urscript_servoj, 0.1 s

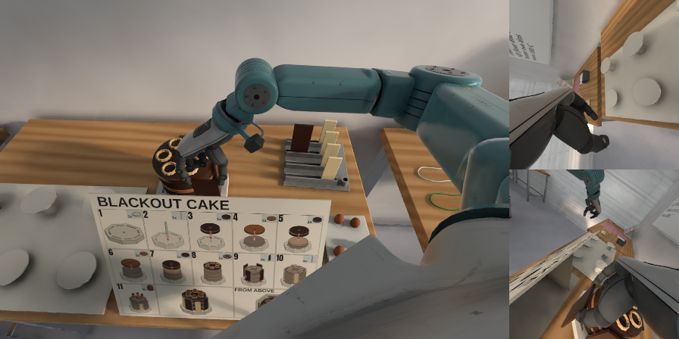R joints 65 48 -72 113 80 -57 5, 409 -101 1064, -15 10 -98, 53 85 0, 33, tips 15 13 124, 16 78 126, 6 45 62. L joints 55 59 -63 111 25 -94 50, 472 409 1052, -14 48 -87, -97 -26 1, 21, tips 15 -22 124, 16 -72 126, 6 -43 74. Torso joints 435. Base. Head -31 52. Camera 97 -38 1485, 53 -31 -79, -51 -86 0
servoj([1.1402, 0.8409, -1.2545, 1.9738, 1.3898, -0.9866, 0.0850]) # right
rq_move(166) # right
set_thumb([0.015, 0.013, 0.124]) # right
set_index([0.016, 0.078, 0.126]) # right
set_middle([0.006, 0.045, 0.062]) # right
servoj([0.9599, 1.0324, -1.1027, 1.9314, 0.4327, -1.6485, 0.8684]) # left
rq_move(200) # left
set_thumb([0.015, -0.022, 0.124]) # left
set_index([0.016, -0.072, 0.126]) # left
set_middle([0.006, -0.043, 0.074]) # left
set_torso([0.435])
set_base([0.000, 0.000, 0.0000])
set_head([-0.5330, 0.9085])

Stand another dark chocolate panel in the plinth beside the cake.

servoj([1.1968, 0.6856, -1.2841, 1.8372, 1.3793, -0.9947, 0.0988]) # right
rq_move(207) # right
set_thumb([0.016, 0.030, 0.122]) # right
set_index([0.017, 0.062, 0.123]) # right
servoj([0.9590, 1.0329, -1.1028, 1.9315, 0.4326, -1.6472, 0.8691]) # left
rq_move(199) # left
set_index([0.016, -0.071, 0.126]) # left
set_middle([0.006, -0.044, 0.074]) # left
set_base([0.000, 0.000, 0.0002])
